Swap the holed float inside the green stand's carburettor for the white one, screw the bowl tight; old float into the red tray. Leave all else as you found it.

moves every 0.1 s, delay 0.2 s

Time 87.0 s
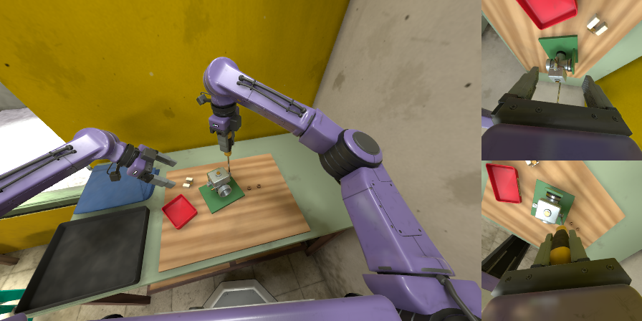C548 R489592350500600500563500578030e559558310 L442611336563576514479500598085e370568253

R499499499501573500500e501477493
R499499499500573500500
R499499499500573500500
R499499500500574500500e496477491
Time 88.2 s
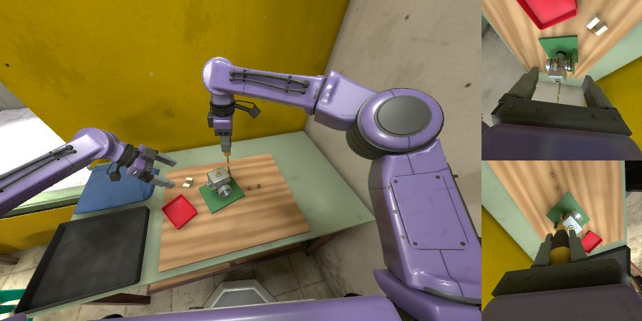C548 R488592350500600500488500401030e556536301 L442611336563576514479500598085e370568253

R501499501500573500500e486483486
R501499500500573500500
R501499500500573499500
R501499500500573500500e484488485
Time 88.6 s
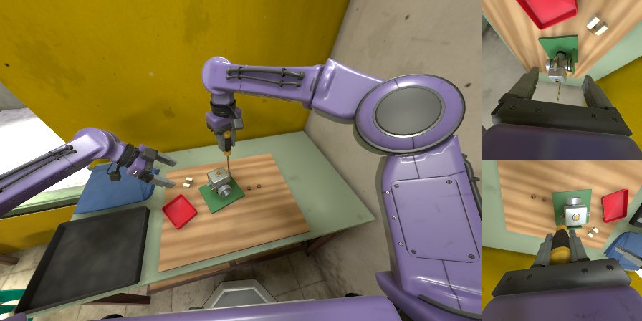C548 R488592350500600500410500457030e550528295 L442611336563576514479500598085e370568253

R501500500500573500500
R501500500501574500500
R501500499500574500500e481491485
R501499499500574499500
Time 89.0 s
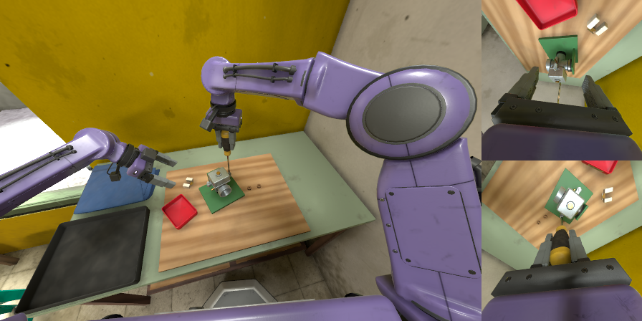C548 R489592350500600500410500544030e544524289 L442611336563576514479500598085e370568253

R501499499500573500500
R501500500501569500500e485496488
R501503499501548500500
R501504499e502500502
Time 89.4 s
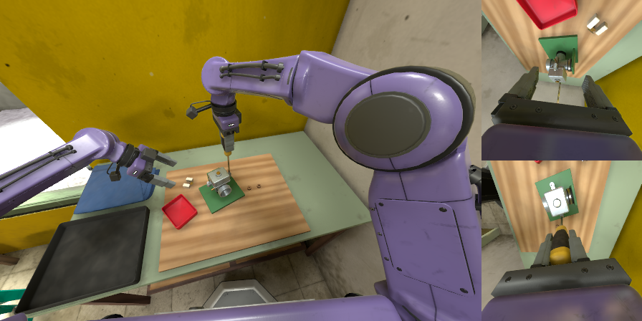C548 R489592350500600500478500598030e538521284 L442611336563576514479500598085e370568253

R501504499500501500500
R500503500500487500500
R500501501499466500500
R500501501499446500500
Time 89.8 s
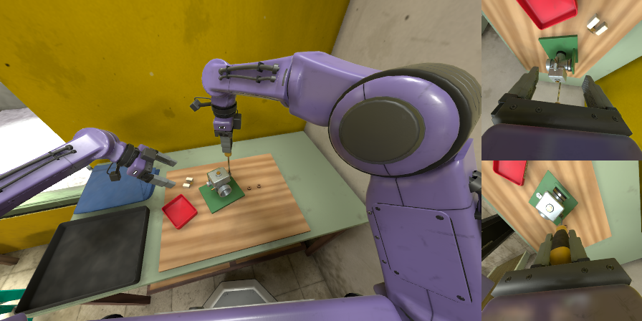C548 R489593350500600500507500600030e539521284 L442611336563576514479500598085e370568253

R500501501499431500500
R500501501499427500500e521509517
R500501500500426500500
R499501500499426500500
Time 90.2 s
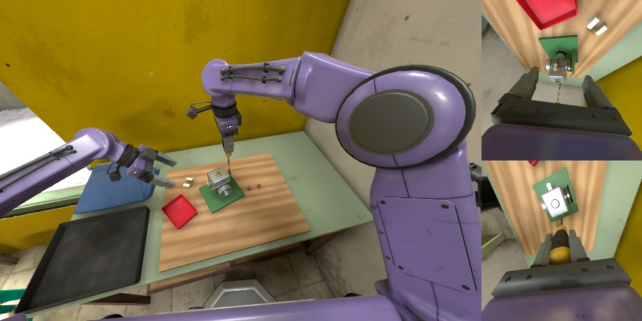C548 R489593350500600500456500590030e542523287 L442611336563576514479500598085e370568253

R499501500499426500500
R499501500499426500500
R499501500499426501500
R500501500499426501500e516517516
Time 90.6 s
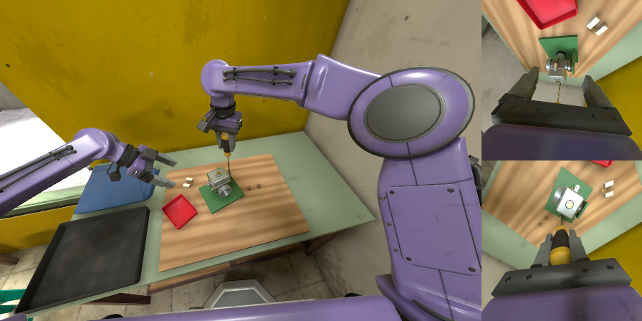C548 R488593350501600500400501510030e549527294 L442612336563576514479500598085e370568253

R499501499499426500500
R499501499499426500500e515521516
R499501499499427500500
R500501499499427500500
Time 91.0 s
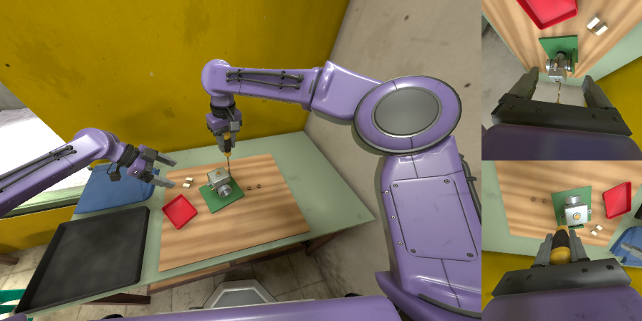C548 R488593350501600501430501428030e554533299 L442611336563576514479500598085e370568253

R501501499499427501500e512522514
R501501499499426501500
R501501499499426500500
R501501499499426500500e507524512
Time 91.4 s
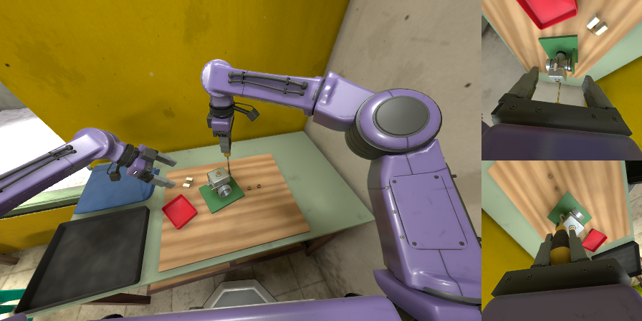C548 R488593350501600501512501401030e558540304 L442611336563576514479500598085e370568253

R501501499499426500500
R501501499499426500500e505527511
R501501499499426500500
R501501499499426500500e500527509
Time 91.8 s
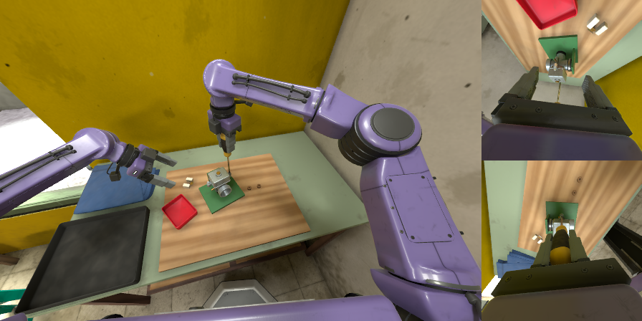C548 R488593350500600500586500448030e560548307 L442611336563576514479500598085e370568253

R501501500499427500500
R501501500499427500500
R501501500499427500500e498526505
R501501500500426500500
